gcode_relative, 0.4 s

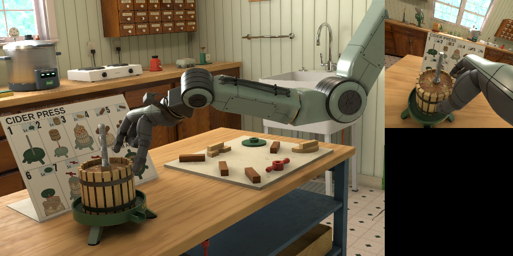R 765 -220 174, 44 -12 -89, 19 -96 22, 64, tips 19 -1 149, 19 112 150, 8 53 89, -13 49 80. Base. Camera 967 839 482, -33 -92 -23, -94 35 -5

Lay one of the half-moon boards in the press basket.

G91 G1 X-12.2 Y-4.2 Z-1.0 A0.0 B0.0 C0.0 S61.0
M100 (thumb) 0.2 3.3 0.0
M100 (index) -0.1 -4.1 0.0
